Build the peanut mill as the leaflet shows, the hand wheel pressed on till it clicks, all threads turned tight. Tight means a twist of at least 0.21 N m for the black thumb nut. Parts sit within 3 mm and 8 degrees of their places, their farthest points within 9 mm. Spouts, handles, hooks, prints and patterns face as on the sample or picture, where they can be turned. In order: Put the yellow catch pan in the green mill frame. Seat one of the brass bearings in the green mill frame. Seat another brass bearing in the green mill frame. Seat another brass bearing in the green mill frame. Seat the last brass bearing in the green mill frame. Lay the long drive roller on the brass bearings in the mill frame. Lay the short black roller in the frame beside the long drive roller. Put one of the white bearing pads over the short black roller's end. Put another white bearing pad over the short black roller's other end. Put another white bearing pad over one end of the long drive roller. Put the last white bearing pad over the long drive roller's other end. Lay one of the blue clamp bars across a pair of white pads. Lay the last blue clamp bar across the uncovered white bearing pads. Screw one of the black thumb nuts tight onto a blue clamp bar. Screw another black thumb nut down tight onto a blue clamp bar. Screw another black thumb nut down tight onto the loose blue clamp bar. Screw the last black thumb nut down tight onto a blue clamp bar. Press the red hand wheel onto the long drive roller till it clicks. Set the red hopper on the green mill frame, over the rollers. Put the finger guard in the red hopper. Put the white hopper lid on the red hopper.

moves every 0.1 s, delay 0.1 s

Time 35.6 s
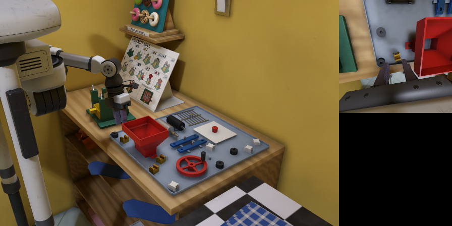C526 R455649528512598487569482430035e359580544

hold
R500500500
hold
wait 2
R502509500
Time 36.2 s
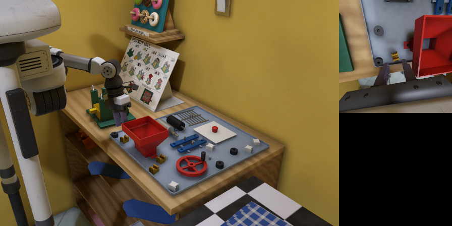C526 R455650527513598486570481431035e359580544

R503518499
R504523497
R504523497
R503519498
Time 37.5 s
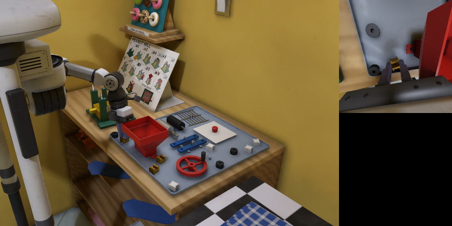C526 R457661526513598487570482431021e363586547

hold
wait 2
R500491500
R499481502500501500500
R495469510500502500500e492488493
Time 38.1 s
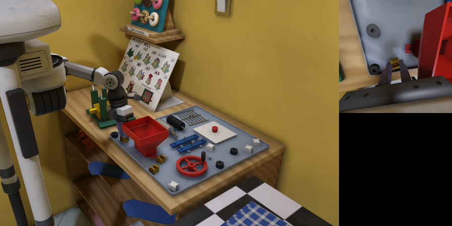C526 R457659526513598486570482431021e362586547

R491462518500503500500
R486459528500505500500
R483459534501507501500
R481461538501507501500
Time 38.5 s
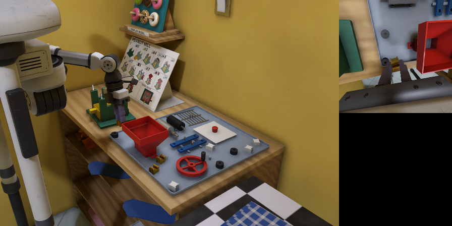C526 R453644534512598486565482427021e357579543

R481462539501507501500
R480464541500507500500
R480467542501508500500
R478476545501508501500
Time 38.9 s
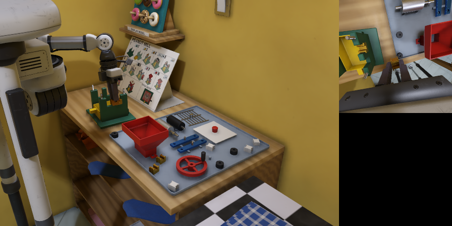C526 R445628550510598485558482420021e352574538

R478486545501507501500
R482500536500505501500
R489510523501503500500
R495512510501502500500
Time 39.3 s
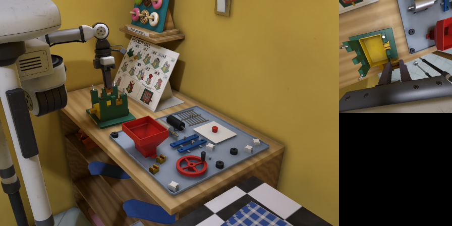C526 R437624566508599485550483415021e351573537

R498508503
R500504500
hold
R501501500
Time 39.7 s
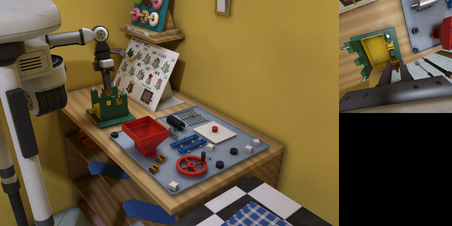C526 R436627568508599486549484415021e351575537

hold
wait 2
R500506499501499501500
R499511499502499501500
R499513499502499501500
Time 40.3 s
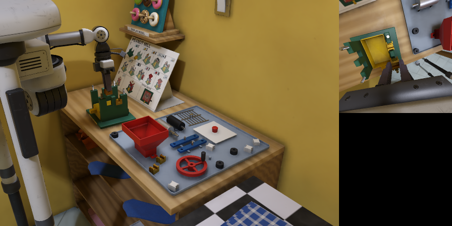C526 R437628568508599486550484415021e351575537

R499511500
R500513500
R500516500
R500517500
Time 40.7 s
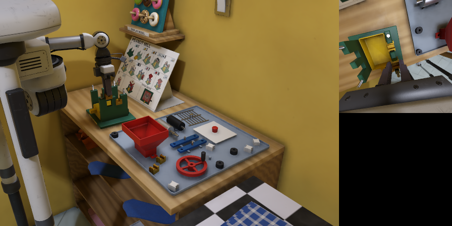C526 R436634568507599488551486415021e350577537

R500517500
R500514500
R500510500e500509501
R500505500
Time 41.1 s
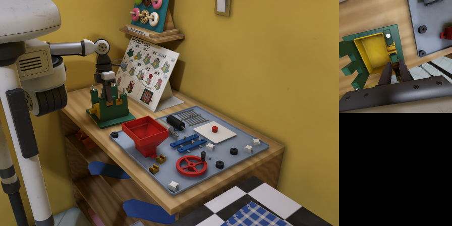C526 R436641568507599488551486415021e350581538

hold
hold
R500501500500500500511
hold
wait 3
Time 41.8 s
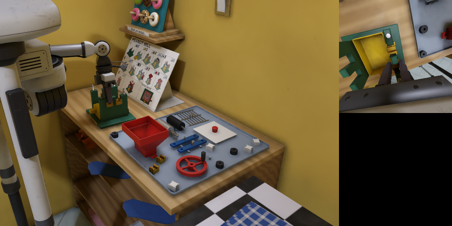C526 R436642568507599488551486415021e350582538

hold
R500494501
R499485502
R498476503
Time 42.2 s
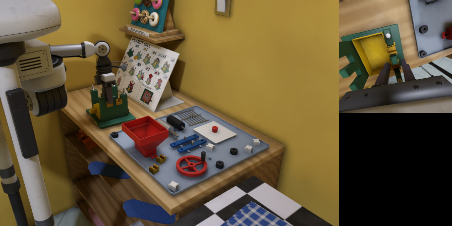C526 R436641568507599488551486415032e350582538

R498471502
R503472495
R514475483501498500500
R524482470502497500503
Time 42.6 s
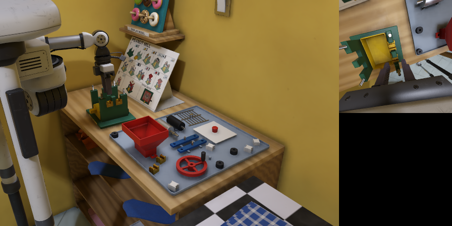C526 R436631568507599488551486415032e351577537

R531491461503496500500
R534499457503496499500
R535502457503496499500
R534502457503496499500
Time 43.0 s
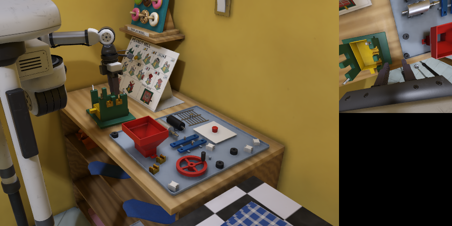C526 R448626554507599493555490417035e355571539

R534502456503496499500
R534502456502496499500
R535502457502496499500
R534502457502496499500
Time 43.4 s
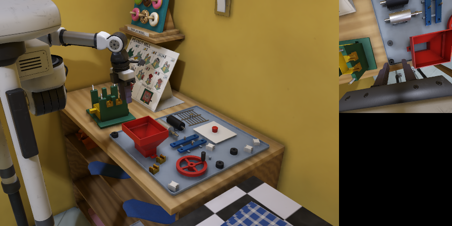C526 R461627536509600498560493420035e367565545

R533502456503496499500e550486515
R531501454503496499500e554500518
R529501453503496499500e558502516
R525501451502496499500e560503512
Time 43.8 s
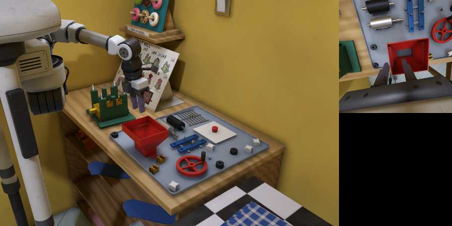C526 R475628518509600503564496423035e387560552

R520501449503496499500e561500508
R514503448503496499500e562499502
R510507448503496499500e566504498
R507517452503495499500e565506494
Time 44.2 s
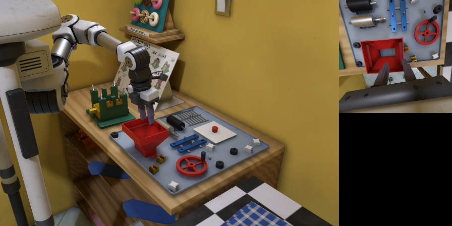C526 R483628497511599508568499427035e413560555

R507530459503495498500e563506489
R507540469503495498500
R507545478502496498500
R505540487502496499500
